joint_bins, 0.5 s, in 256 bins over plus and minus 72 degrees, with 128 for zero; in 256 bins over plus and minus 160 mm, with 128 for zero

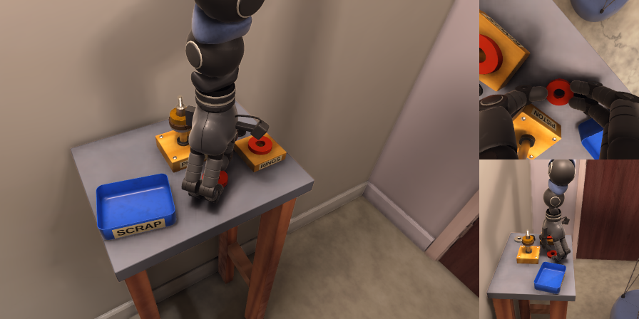R joints 113 17 -121 104 -62 15 59, 736 -9 5, 0 0 -100, -43 90 0, 35, tips 0 -31 159, 15 27 160, -15 28 160. Torso joints 598. Camera 428 280 476, 47 -54 -70, -72 -69 5

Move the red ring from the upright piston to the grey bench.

128 128 128 128 128 128 128 76 128 112 133 128 141 132 128 141 132 128
